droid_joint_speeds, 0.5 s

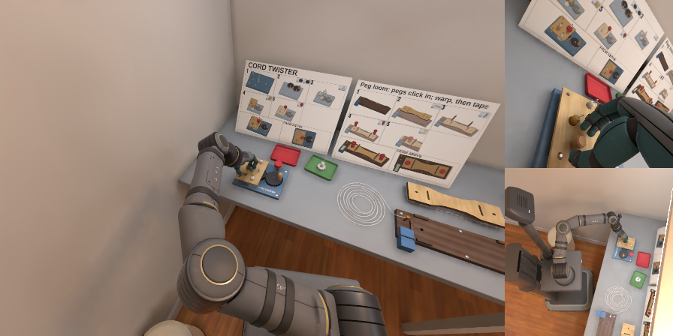R joints 88 -66 99 87 32 63 64, 470 253 58, 0 0 -100, 70 -71 0, 28, tips 13 19 104, 20 59 105, 5 61 105. Torso joints 469. Base. Head 7 50. Camera 16 170 617, 64 8 -76, 13 -99 0

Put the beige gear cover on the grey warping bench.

[0.00, -0.01, 0.01, 0.01, 0.01, -0.02, 0.00, 0.69, -0.001, 0.005, 0.002, 0.000, -0.005, 0.001, 0.000, -0.008, 0.001, 0.000, 0.000, 0.000, 0.000, 0.00, 0.00]
